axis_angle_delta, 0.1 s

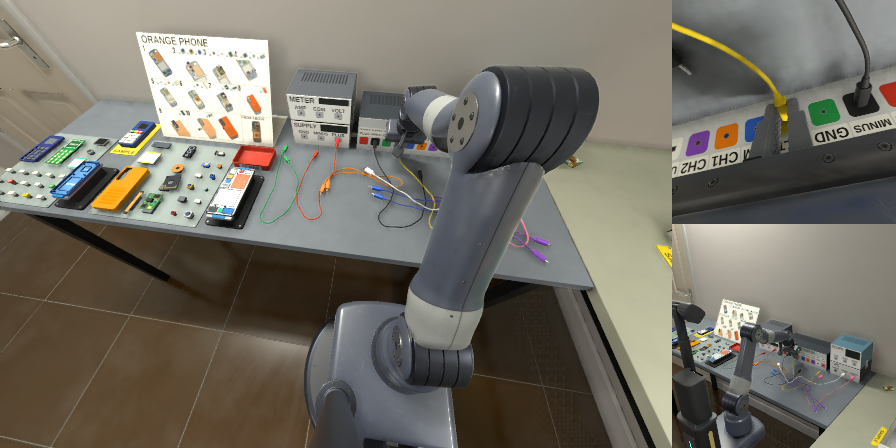R 642 37 869, 45 -1 -89, 1 100 0, 10. Base. Camera 10 163 1355, 53 7 -84, 13 -99 0

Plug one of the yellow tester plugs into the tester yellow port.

position: 1.2 0.0 0.2; rotation: 0.11 -0.99 0.00 1.5; gripper: 0.0
base: 0.0 0.0 0.0
